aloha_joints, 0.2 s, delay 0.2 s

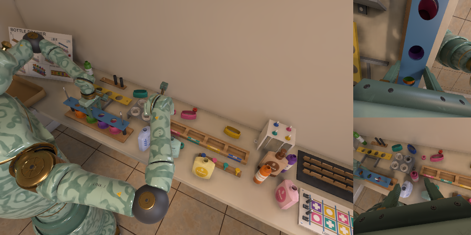R joints 109 70 -89 114 -100 71 -20, 508 -251 288, 45 46 -77, 71 -70 0, 61. L joints 108 30 -115 117 -113 81 -14, 398 112 93, 0 0 -100, -97 -26 0, 57. Torso joints 341. Base. Camera 80 -655 902, 55 39 -74, 65 -76 8
[1.889, 0.529, -2.003, 2.041, -1.972, 1.422, -0.244, 0.52, 1.907, 1.221, -1.545, 1.989, -1.745, 1.238, -0.349, 0.56, 0.341, 0.000, 0.000, 0.000]

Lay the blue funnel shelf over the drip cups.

[1.889, 0.530, -2.004, 2.043, -1.973, 1.422, -0.243, 0.64, 1.907, 1.221, -1.545, 1.989, -1.745, 1.238, -0.349, 0.56, 0.341, 0.000, 0.000, 0.000]
